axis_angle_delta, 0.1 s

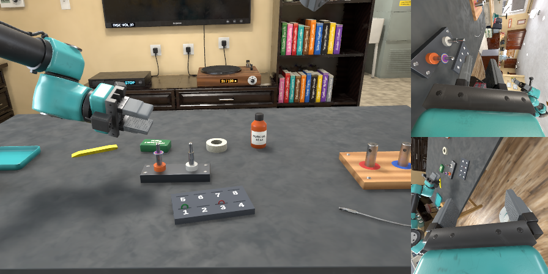R 446 -276 1145, 65 19 -74, -30 -83 -47, 94. L 814 138 941, 28 -93 -23, -28 -31 91, 30. Camera 295 -247 1155, 83 40 -38, 42 -91 -3

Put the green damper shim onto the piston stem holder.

right position: 0.0 0.0 0.0
left position: -1.2 -1.5 1.0; rotation: 0.78 -0.58 -0.23 8.9
